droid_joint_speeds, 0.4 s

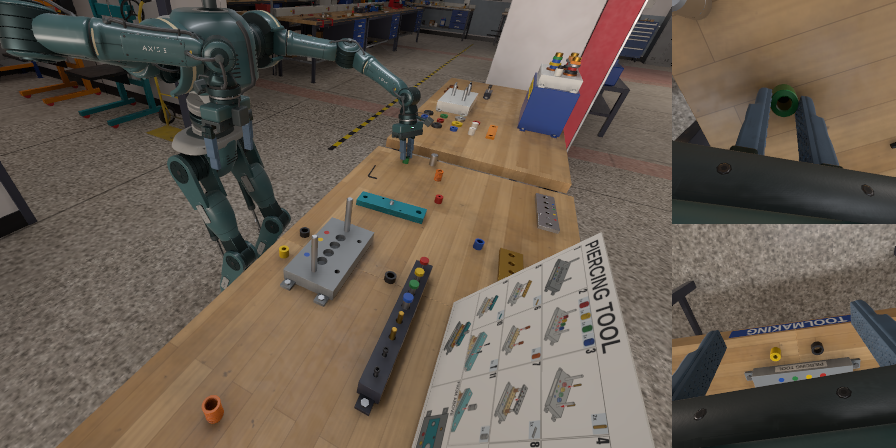R joints -19 108 23 125 106 -84 40, 340 -344 206, 0 0 -100, -1 100 0, 110. L joints 86 29 -109 50 -76 60 -14, 640 257 28, 17 -11 -98, -55 -83 0, 23. Torso joints 435. Base. Camera 827 -895 549, -29 74 -61, 91 41 6

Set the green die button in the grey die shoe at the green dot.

[0.00, 0.00, 0.00, 0.00, 0.00, 0.00, 0.00, 0.00, 0.15, 0.06, -0.11, 0.17, 0.06, 0.02, 0.06, 0.88, 0.001, 0.000, 0.000, 0.000]
